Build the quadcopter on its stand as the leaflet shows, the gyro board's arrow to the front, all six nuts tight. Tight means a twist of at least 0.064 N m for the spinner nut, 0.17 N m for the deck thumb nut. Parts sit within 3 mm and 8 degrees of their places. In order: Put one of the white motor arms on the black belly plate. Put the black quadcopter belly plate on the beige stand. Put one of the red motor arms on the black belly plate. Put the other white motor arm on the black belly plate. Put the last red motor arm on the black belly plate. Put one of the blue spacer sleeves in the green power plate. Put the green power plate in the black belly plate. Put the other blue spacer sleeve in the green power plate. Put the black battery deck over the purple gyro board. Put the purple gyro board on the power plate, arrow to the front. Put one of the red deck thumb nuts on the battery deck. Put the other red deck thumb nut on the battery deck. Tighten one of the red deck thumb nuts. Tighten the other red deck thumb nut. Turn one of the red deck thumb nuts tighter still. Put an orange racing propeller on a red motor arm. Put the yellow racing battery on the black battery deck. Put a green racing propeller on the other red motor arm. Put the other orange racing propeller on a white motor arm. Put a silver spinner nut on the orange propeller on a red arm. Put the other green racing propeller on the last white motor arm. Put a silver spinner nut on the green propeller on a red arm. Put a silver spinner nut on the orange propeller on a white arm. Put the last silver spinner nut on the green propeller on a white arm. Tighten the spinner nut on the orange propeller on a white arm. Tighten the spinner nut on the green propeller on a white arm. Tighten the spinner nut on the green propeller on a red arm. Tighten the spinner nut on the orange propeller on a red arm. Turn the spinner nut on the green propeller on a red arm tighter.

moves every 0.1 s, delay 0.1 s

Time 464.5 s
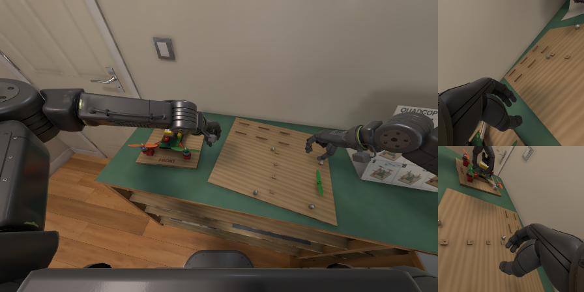C551 R579604321499600500450500587025t513520605i520558605m505558605r492534555l483533550e627560236 L493608339504600500451503413025t512480605i520442605m505442605r491466555l482467550e407547299 E500550

B481476443
B485481456
B491488472
B497495488
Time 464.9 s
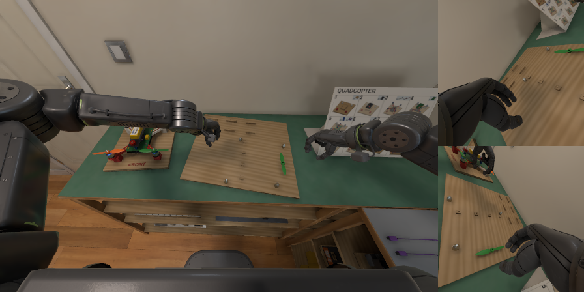C550 R578604322499600500450499587025t513520605i520558605m505558605r492534555l483533550e626560239 L492608340504600501451503413025t512480605i520442605m505442605r491466555l482467550e406547299 E500550

hold
hold
L499499499
L502498497501500500500
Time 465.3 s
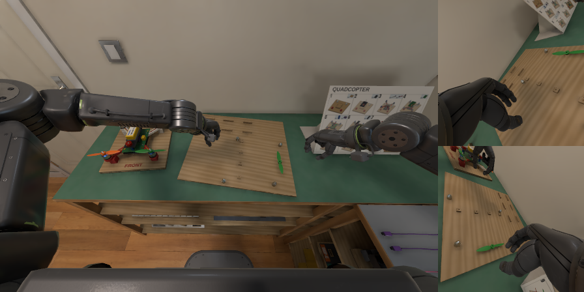C551 R579604321499600499450500587025t513520605i520558605m505558605r492534555l483533550e629559236 L493608339505600500451502413025t512480605i520442605m505442605r491466555l482467550e409547298 E500550

hold
hold
hold
L498500499m500499500
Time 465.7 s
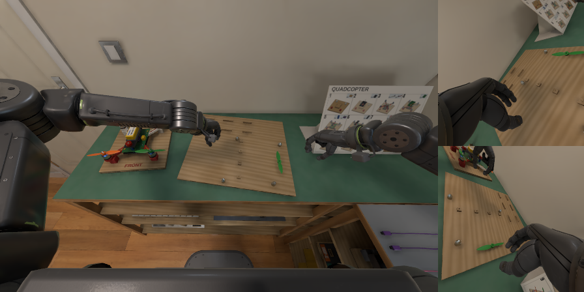C551 R579604322499600500450500587025t513520605i520558605m505558605r492534555l483533550e628560237 L493608339505600501451503413025t512480605i520442605m505442605r491466555l482467550e408547299 E500550

L501499494500503500500t500501500i500499500
L505499487500507501500
L509499477500513501500
L512500470500517501500
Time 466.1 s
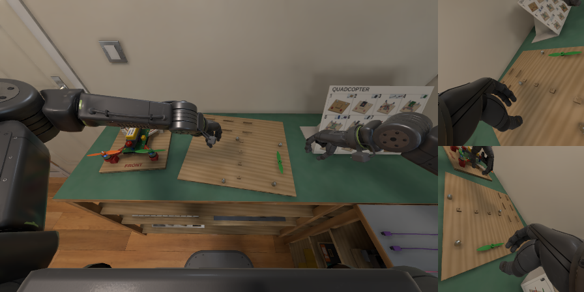C551 R579604321499600500450500587025t513520605i520558605m505558605r492534555l483533550e628560237 L495608336504600500445503416027t512481605i520441605m505441605r491466555l482467550e408547299 E500550

L513500465500520502500
L514501463500521502500
L515509462500522502500e508500504
L515520464500521502500e509506506
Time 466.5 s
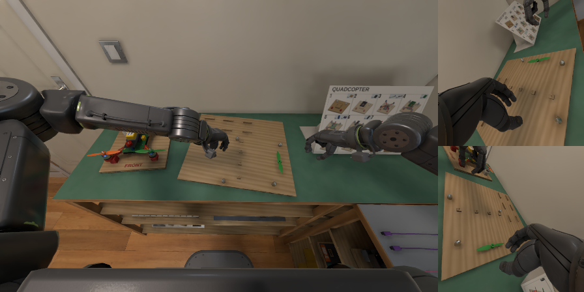C551 R579604322499600500450500587025t513520605i520558605m505558605r492534555l483533550e628560237 L500609324501600500426501432027t512481605i520441605m505441605r491466555l482467550e409546299 E500550

L511536472500516501500e511518508
L506546482499510501500
L502544490499505500500
L500534495
